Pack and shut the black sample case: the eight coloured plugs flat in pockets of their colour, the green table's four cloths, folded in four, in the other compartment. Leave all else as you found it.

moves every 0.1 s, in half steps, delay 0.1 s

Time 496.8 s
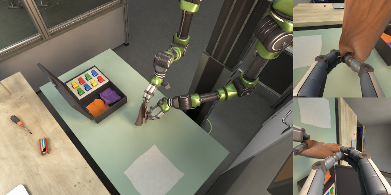C557 R506726395453553429460416464000t500494646i512504647m488504647e562721496 L513769390427553458454507588000t500508647i512498648m488496648e645721416

R489504521485528460500 L511498496483516491500
R490504522485528460500 L513496494485516490500
R491504524485528460500 L516494495485516490500
R491504524485530460500 L516492495485514490500
R489506525485530460500 L517492497485514490500
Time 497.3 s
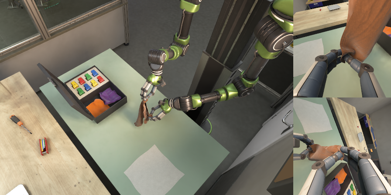C557 R504728399455558432435427481000t500495646i512504647m488504647e562721496 L515769389425553460464518591000t500508646i512498648m488496648e646720417

R489506525484530463500 L516490495485514490500
R489506525484530463500 L517488497485514490500
R492506526484530463500 L517486497487514489500
R492506526483530461500 L517484497486514492500
R493506523484530463500 L515484498489512493500
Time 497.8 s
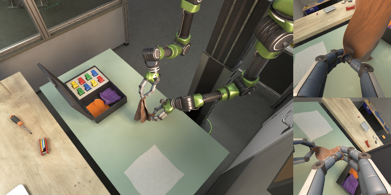C557 R502729404457563435416447504000t500495646i512504647m488504647e564721498 L518767388425554462475530592000t500508646i512498648m488496648e647720417

R496504516489522474500 L511490498490508495500
hold
L503498501
hold
hold
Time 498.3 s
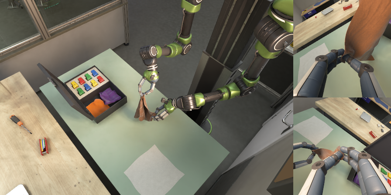C557 R501730406459565436409462520000t500495646i512504647m488504647e566721500 L520765388425554463481537591000t500508646i512498648m488496648e647720418

hold
hold
hold
R501498502
hold
